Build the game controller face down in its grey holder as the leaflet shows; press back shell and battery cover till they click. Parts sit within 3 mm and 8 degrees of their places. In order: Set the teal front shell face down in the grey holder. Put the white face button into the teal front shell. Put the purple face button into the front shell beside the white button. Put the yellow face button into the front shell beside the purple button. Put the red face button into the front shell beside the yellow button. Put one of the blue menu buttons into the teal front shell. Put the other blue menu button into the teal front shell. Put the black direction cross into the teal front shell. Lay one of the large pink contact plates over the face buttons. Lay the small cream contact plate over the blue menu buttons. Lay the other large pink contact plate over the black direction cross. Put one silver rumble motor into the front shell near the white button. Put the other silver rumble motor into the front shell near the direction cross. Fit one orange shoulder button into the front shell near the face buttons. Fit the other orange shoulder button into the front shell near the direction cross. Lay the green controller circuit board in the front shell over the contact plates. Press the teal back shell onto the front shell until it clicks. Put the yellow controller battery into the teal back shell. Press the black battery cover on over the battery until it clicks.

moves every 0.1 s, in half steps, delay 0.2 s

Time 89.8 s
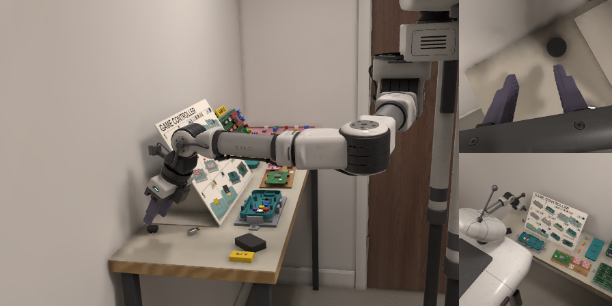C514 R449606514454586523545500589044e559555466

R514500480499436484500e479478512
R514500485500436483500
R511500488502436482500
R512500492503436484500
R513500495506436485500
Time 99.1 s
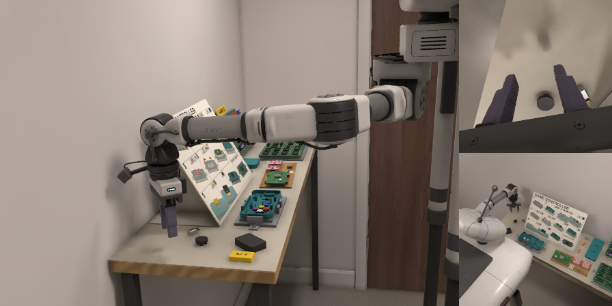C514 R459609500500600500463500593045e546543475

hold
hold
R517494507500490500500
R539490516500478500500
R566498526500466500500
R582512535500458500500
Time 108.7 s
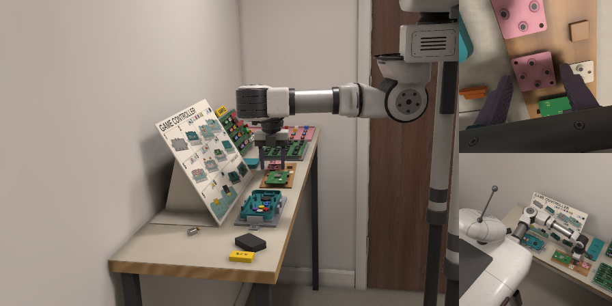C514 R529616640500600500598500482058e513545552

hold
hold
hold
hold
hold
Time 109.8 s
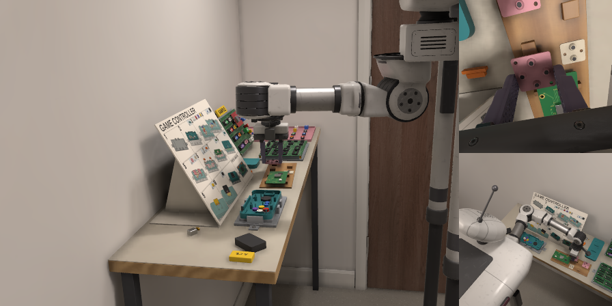C514 R528609633500600501598501481044e512543546

R480486376498502501500
R479490374
R479494374499502498500
R479498374499502498500e562502375
R479500374e571508382
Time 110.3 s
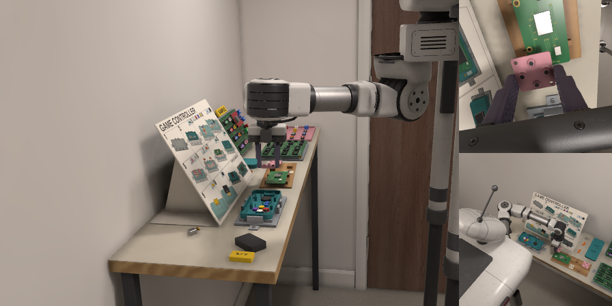C514 R522604600499600501598501479044e518538513

R479502374498502501500
R480504376
R480506376500502500500
R479510378
R481514384499502498500
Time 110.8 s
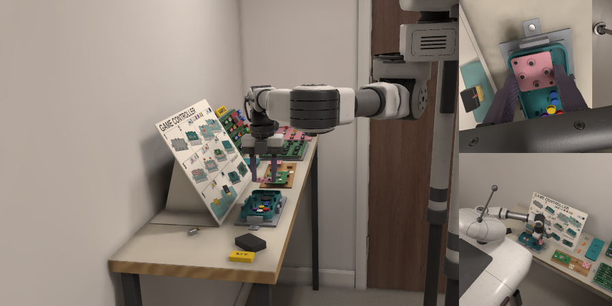C514 R517604567499600501597501478044e538539482

R484520404
R488522430498502501500
R493516462
R498508488
hold
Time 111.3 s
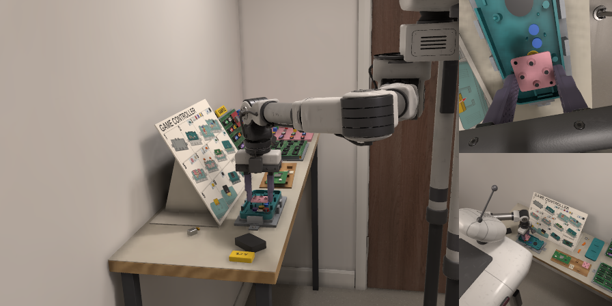C514 R512609541499600501597501476044e560540465

hold
hold
R500506500
R500512500
R501514502
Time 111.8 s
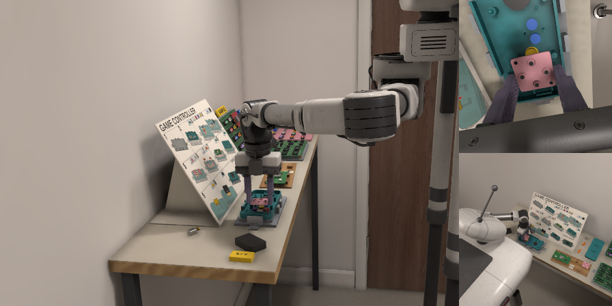C514 R512609541499600500597501476044e561541465

R501512502
R500510500
R500510500500498500500
R500508500
hold
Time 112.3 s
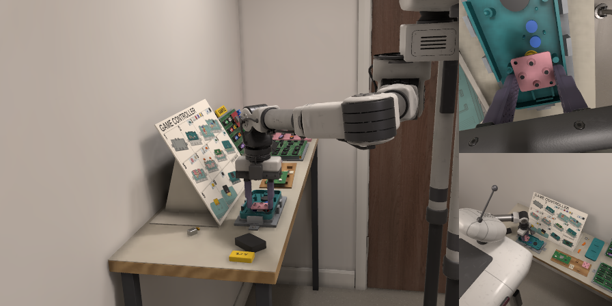C514 R512613541499600500597501476044e561542465

R500502500
hold
hold
hold
R500500500500500500503
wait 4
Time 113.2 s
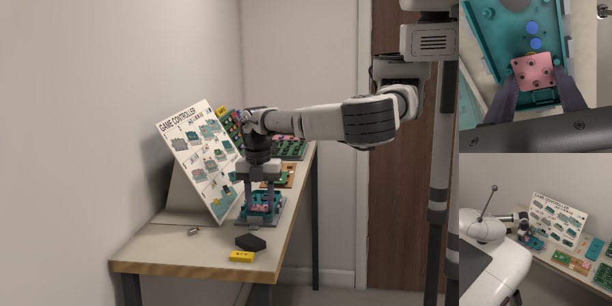C514 R512614541499600500597501477044e560543465

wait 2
R500478500
R502458506e499486503
R511452537
R521458573
R528470600500498500500
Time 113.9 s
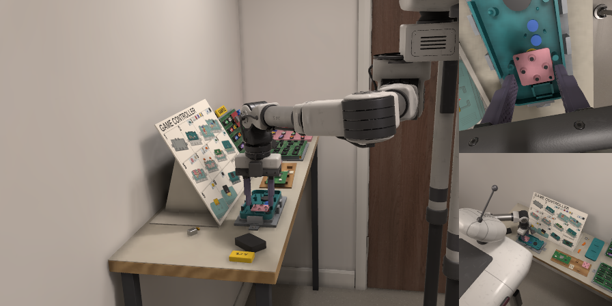C514 R512609541499600500597501477047e561541465

R535484613
R536492617499498498500
R534494617500498500500
R535498619500498500500
R537500618e417506607
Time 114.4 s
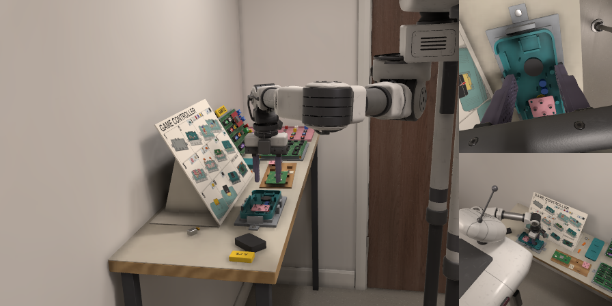C514 R520602567500600500598500478047e541537479

R535502619502498499500
R535504619
R534508617500498500500
R534510617500498500500
R534512615503498501500
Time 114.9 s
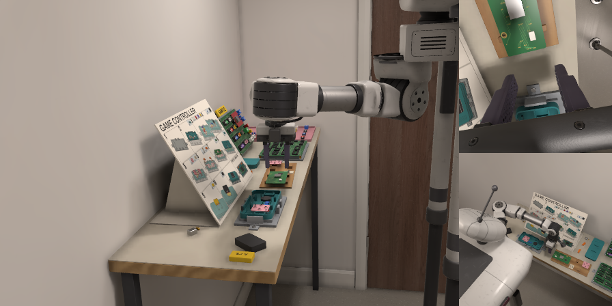C514 R530602599500600500598500480047e520537509

R533516607503498501500
R525520584
R516522558
R508516529
R503506509
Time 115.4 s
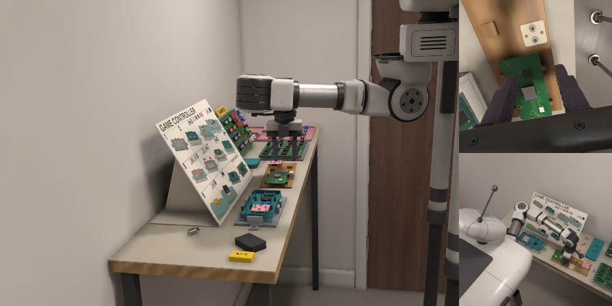C514 R539606627499600500598501481047e513538541

hold
hold
R506516513
R511532526
R510536522
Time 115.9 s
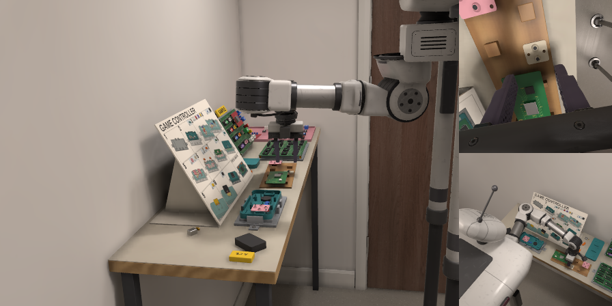C514 R540608631499600500598501482047e513539546

R503532508
R500524500
R500518500
R500514500
R500512500
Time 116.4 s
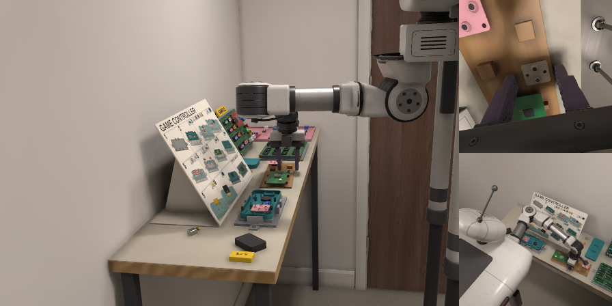C514 R542617635499600500598501481047e513543550

hold
hold
R500500500500500500483
hold
hold
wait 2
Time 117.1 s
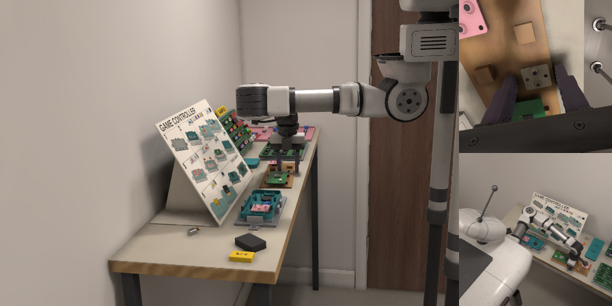C514 R542619635499600500598501481047e513545551

hold
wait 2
R499478498
R499454492e500486487
R490442459499500498500e500480451
R477446423498500494500e503474410
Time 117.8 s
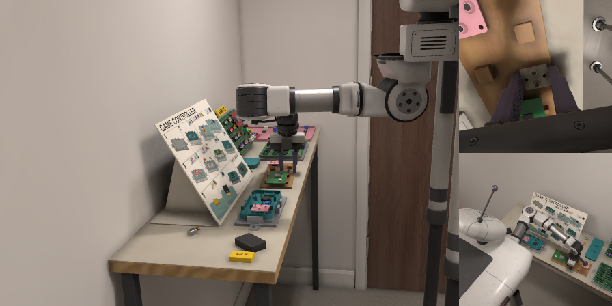C514 R542617635499600500598501481032e513544550

R468460395500502494500e512480382
R465472381500502494500
R466482376498502494500
R466488376497502492500
R465494375497502492500
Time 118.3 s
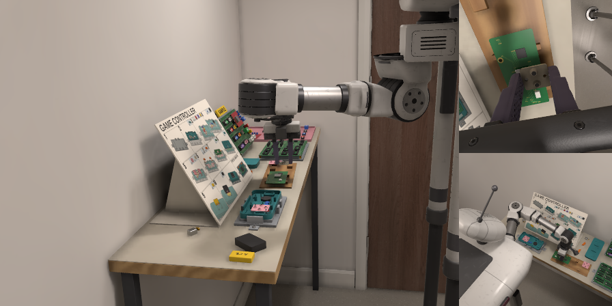C514 R535605614503600501598497480032e515539526

R465498375497502492500
R465502375498504494500
R466504376498504494500
R464510379495502493500e577512410
R466514385495502493500
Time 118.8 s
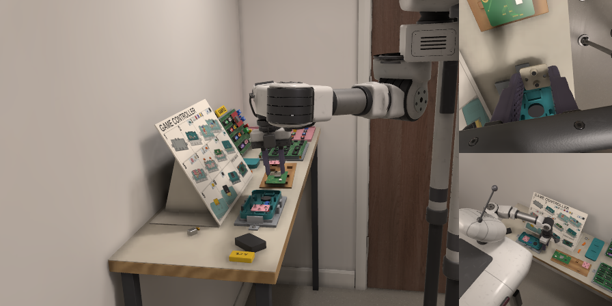C514 R526603580509600499597491478032e530538491

R471520404
R478524431499500496500
R489518463
R496508489
hold
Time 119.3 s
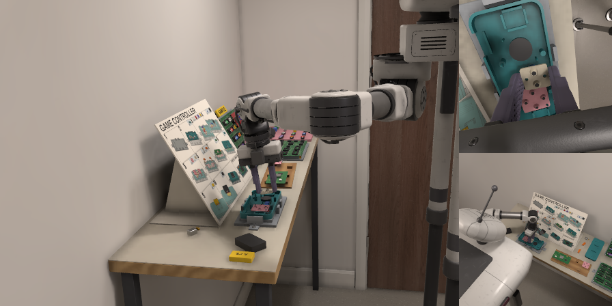C514 R518607553514599497596486477032e548541473

hold
hold
R500506500
R500512500
R501516502
